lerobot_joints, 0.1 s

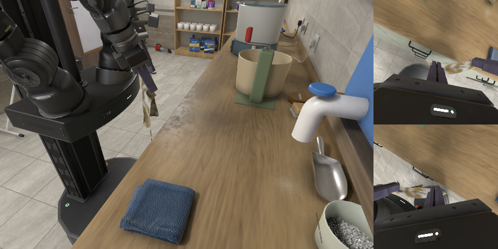R joints -27 -13 -12 133 -4 49 -29, 373 -99 1032, 17 38 -91, 71 -69 -15, 2. L joints -62 -12 -5 143 -38 55 89, 305 27 1033, 41 -6 -91, 18 -97 14, 2. Torso joints 544. Camera 648 -600 1296, -25 78 -58, 95 32 2
{"right_j1.pos": -26.6, "right_j2.pos": -12.8, "right_j3.pos": -12.1, "right_j4.pos": 133.2, "right_j5.pos": -3.8, "right_j6.pos": 49.3, "right_j7.pos": -28.7, "right_grip.pos": 2, "left_j1.pos": -62.3, "left_j2.pos": -11.7, "left_j3.pos": -5.0, "left_j4.pos": 142.8, "left_j5.pos": -37.9, "left_j6.pos": 55.0, "left_j7.pos": 89.4, "left_grip.pos": 2, "t1.pos": 543.8}

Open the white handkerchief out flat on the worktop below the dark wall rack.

{"right_j1.pos": -25.0, "right_j2.pos": -8.7, "right_j3.pos": -13.5, "right_j4.pos": 135.5, "right_j5.pos": -4.8, "right_j6.pos": 43.4, "right_j7.pos": -28.9, "right_grip.pos": 5, "left_j1.pos": -59.6, "left_j2.pos": -7.1, "left_j3.pos": -7.5, "left_j4.pos": 145.3, "left_j5.pos": -40.2, "left_j6.pos": 46.5, "left_j7.pos": 88.5, "left_grip.pos": 2, "t1.pos": 543.8}
